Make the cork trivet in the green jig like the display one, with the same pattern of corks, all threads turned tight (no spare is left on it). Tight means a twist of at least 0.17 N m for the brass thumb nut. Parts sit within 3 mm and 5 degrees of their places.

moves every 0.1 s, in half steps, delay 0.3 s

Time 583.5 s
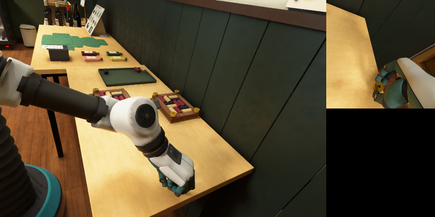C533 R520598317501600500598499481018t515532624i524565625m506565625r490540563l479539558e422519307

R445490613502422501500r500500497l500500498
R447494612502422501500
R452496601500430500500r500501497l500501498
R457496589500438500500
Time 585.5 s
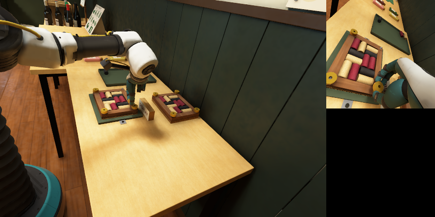C533 R482590400500600500476500597018t515531624i523564625m506564625r490543556l478541551e425527331

hold
hold
R497498497
hold
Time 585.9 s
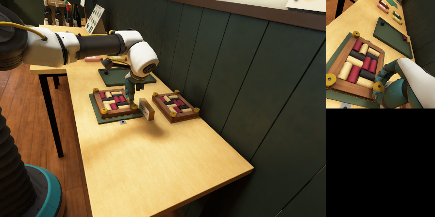C533 R481590400500600500473500596018t515531624i523564625m506564625r490543556l478541551e425528334

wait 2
B500500501
B498498509
B495495524
B492491541
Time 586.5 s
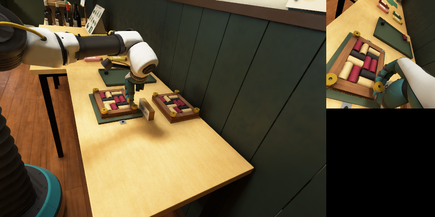C533 R481590400500600500474500596018t515531624i523564625m506564625r490543556l478541551e425528334

R500496497 B490488555
B489487564
B488486568
Rt500509498i500495499 B489486565
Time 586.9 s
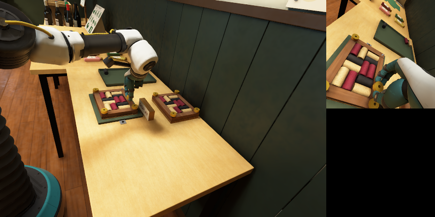C533 R479590408500600500467500594018t515531624i523564625m506564625r490543556l478541551e428528338

B490488558
B492491546
B494494530
B498497513
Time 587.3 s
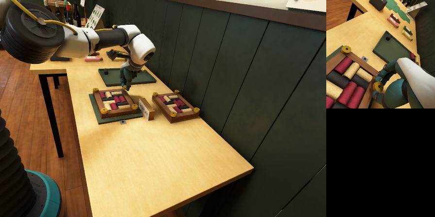C533 R470590431500600500448500585018t515531624i524564625m506564625r490543556l478541551e435528354

hold
hold
hold
hold
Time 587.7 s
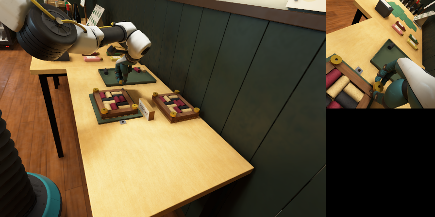C533 R465590439500600500441500581018t514531624i524564625m506564625r490543556l478541551e436528357

hold
R502508494
R505518491t502510497i499496499
R502516494500502500500
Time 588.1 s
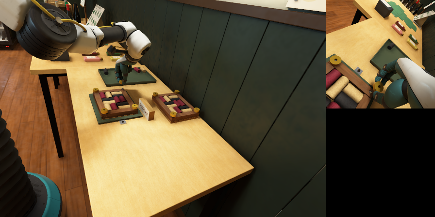C533 R465590439500600500442500581018t514531624i524564625m506564625r490543556l478541551e436528357

hold
hold
R497496497
hold
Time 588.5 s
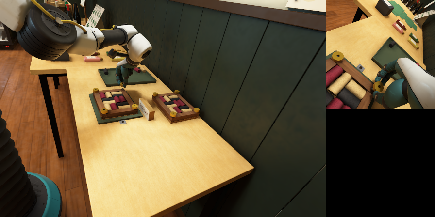C533 R467593438500600500442500582018t515531624i524564625m506564625r490543556l478541551e436528358

R497500497
R497506500
R497508500500498497500
R497506500
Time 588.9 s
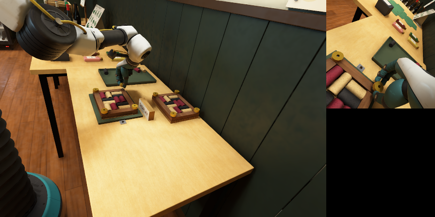C533 R467593438500600500442500582018t515531624i524564625m506564625r490543556l478541551e436528358

R496504499500500500500
R497502497
R498502499
hold
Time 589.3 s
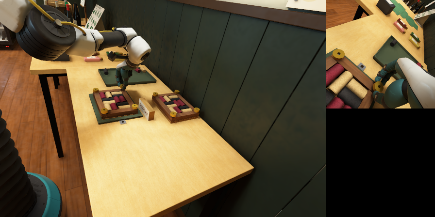C533 R466595438501600500442500581018t515531624i524564625m506564625r490543556l478541551e435529359

R497500500498518499500
R498498499498550499500
R497498497501576498500
R497498497501586498500
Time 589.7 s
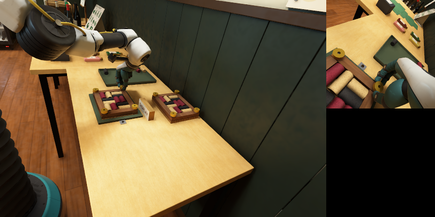C533 R466596438500600500445500583018t515531624i524564625m506564625r490543556l478541551e435529358

R496498499501586498500
R497498500501586498500t503509498i499495499m499495498
R497498500501586498500
R497498500501588498500
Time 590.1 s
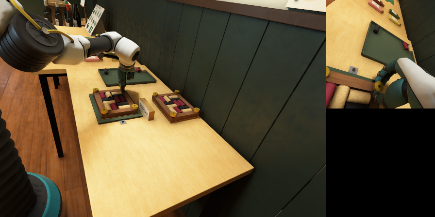C533 R466596438500600499496501600018t514531624i524564625m506564625r490543556l478541551e431534345

R497498500501592498500
R496498502501582498500
R499498502501550498500
R499498502
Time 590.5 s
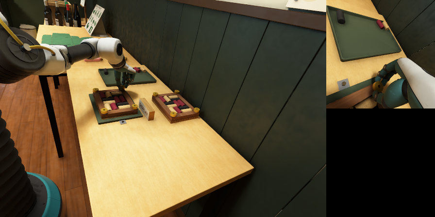C533 R466596438500600500546500589018t515531624i524564625m506563624r490543556l478541551e423540343

hold
hold
R502494501492500506500t501506498i499497499m500498499
R495492503487500512500t500501500i500499500m500499500
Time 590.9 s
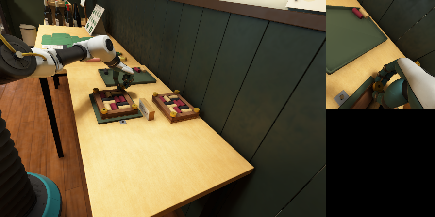C533 R466596438501600501570499571018t515531624i524564625m505563624r490543556l478541551e415544347

R464490506488500511500t500498500i500502500m500502500
R435490503t500496500i500504500m500504500
R459494487t500491500i500508500m500505499r500499501l500499501
R507498464t500488500i500510500m501503498r500499502l501498503
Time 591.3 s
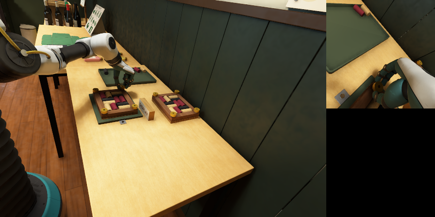C533 R464596438495600494570507571021t515531624i524565626m505568626r490543556l478541551e416544350

R545498444r500498506l501498505
R549500442m499498498r500499504
R534504497i499500500m500498499r500498504
R512506557m500498500r500498503l500501503
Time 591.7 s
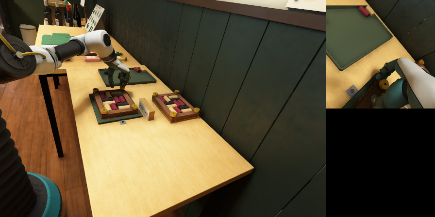C533 R463595434495600494570508571044t515520624i525576625m506580625r490541559l479539553e417543345

R457498566m500498501r500499503
R420492527l500500503
R452494483r500500502
R513494459r500500502
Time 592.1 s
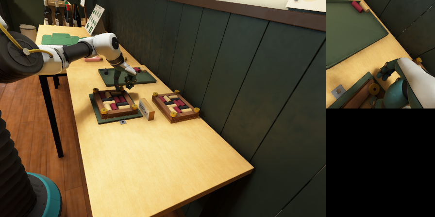C533 R465596439494600494570508571044t515518624i524576625m506578625r490539563l479540557e416543351

R552496444r500501501
R550498450r500501501
R533500507
R508500565
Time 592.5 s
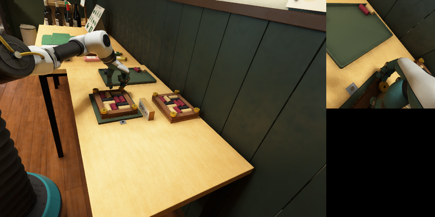C533 R463595433495600494570508571044t515518624i524576625m506577625r490540566l478539559e417543344

R456496568
R420494524
R452494483
R515496460
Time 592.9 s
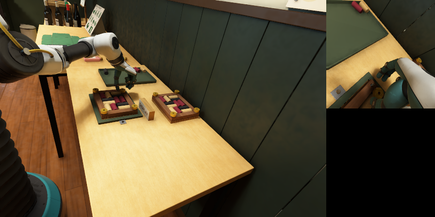C533 R467596438494600494570508571044t515518624i524576625m506577625r490540566l479539559e419542348

R551498446
R550498450
R532498506
R507500566
